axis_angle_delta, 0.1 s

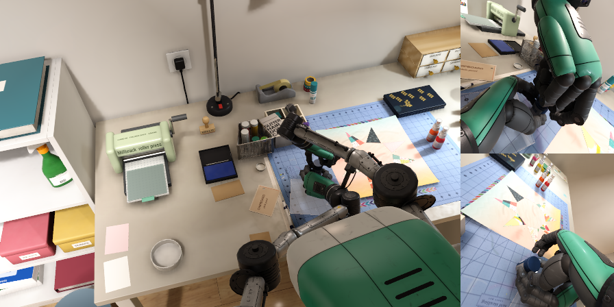R 666 -168 68, 0 -1 -100, -15 -99 1, 37, tips 13 21 124, 24 74 126, 7 74 126, -10 40 66, -21 39 59. L 664 -164 31, 75 -40 -53, -48 -88 -2, 22, tips 15 -29 124, 24 -66 125, 6 -66 125, -10 -43 56, -22 -41 51. Camera -58 219 1052, 65 -9 -76, -22 -97 -7

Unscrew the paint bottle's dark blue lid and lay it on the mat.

right position: 0.0 0.0 -0.3; rotation: 0.20 0.64 0.74 0.4; gripper: 3.7; thumb: 0.4 -0.1 0.1; index: 0.0 -0.3 0.0; middle: 0.0 -0.3 0.0; ring: 0.0 0.0 0.0; little: 0.1 0.0 0.0
left position: -0.1 0.0 -0.2; rotation: 0.49 -0.72 0.49 0.1; gripper: 0.7; thumb: 0.3 -3.4 -1.5; index: -0.3 2.0 -0.7; middle: 0.0 1.6 -0.6; ring: 0.0 0.0 0.0; little: 0.1 0.0 0.0
